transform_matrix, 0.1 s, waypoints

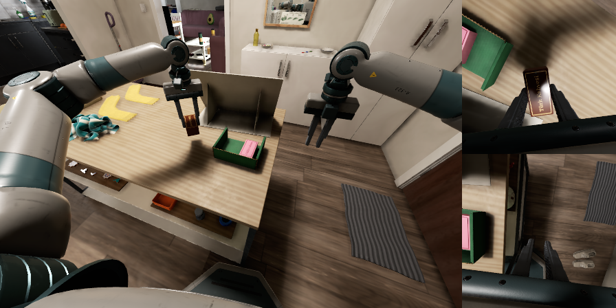R 599 -198 125, -1 -4 -100, -18 -98 4, 24. L 641 285 117, 0 0 -100, -48 88 0, 48. Base. Camera 135 16 497, 68 13 -72, 19 -98 0
right matrix: 0.983 -0.185 -0.012 0.599 -0.185 -0.982 -0.043 -0.198 -0.004 0.045 -0.999 0.125; gripper: 0.024
left matrix: -0.878 -0.478 -0.003 0.641 -0.478 0.878 -0.001 0.285 0.003 0.000 -1.000 0.117; gripper: 0.048
base: 0.000 0.000 0.000

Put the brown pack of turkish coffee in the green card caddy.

right matrix: 0.983 -0.184 -0.010 0.598 -0.185 -0.982 -0.033 -0.198 -0.004 0.035 -0.999 0.125
left matrix: -0.939 -0.343 -0.004 0.635 -0.343 0.939 -0.004 0.244 0.005 -0.002 -1.000 0.118; gripper: 0.039
